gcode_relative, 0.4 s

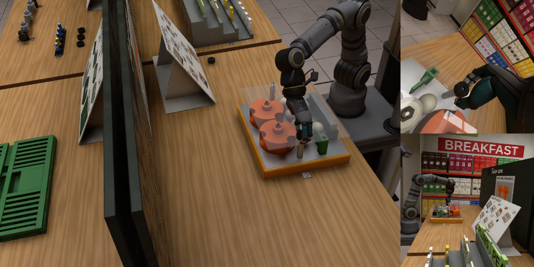R 371 307 140, 1 -2 -100, 0 100 -2, 39, tips 13 13 104, 18 65 105, 3 65 105. Base. Camera 757 1114 949, -9 -74 -67, -98 19 -8

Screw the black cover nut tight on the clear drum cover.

G91 G1 X1.2 Y0.2 Z-0.6 A0.1 B0.0 C40.0 S39.3
